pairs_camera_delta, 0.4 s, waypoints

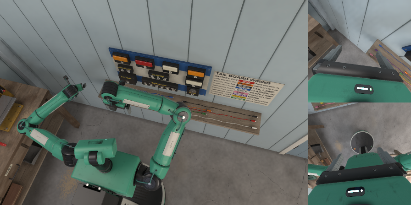R -189 37 1288, 8 45 89, 96 21 -20, 110. L -560 -114 1720, -11 -21 97, 96 -27 5, 110. Base. Camera 1713, -8 -44 -89

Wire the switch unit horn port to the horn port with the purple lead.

R: position x=+0 y=+0 z=+0 rotation rx=+0.0 ry=-0.1 rz=+0.0 | L: position x=+54 y=+1 z=-18 rotation rx=+5.0 ry=+0.4 rz=+3.0 | base forward=+0 left=+0 turn_left=+0.0
